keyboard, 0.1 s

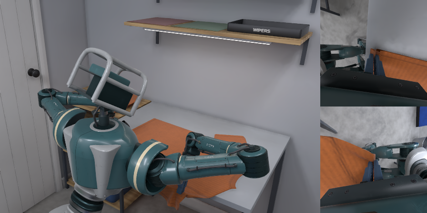R 96 767 987, -26 92 -30, -58 -39 -71, 5. L -268 766 1375, -14 98 -17, 62 22 75, 4. Base. Camera 1601, 1 38 92, 100 -2 0

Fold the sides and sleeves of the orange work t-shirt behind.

R> a6 r1 s7 k1 j1 z2 L> a5 s6 k1 x3
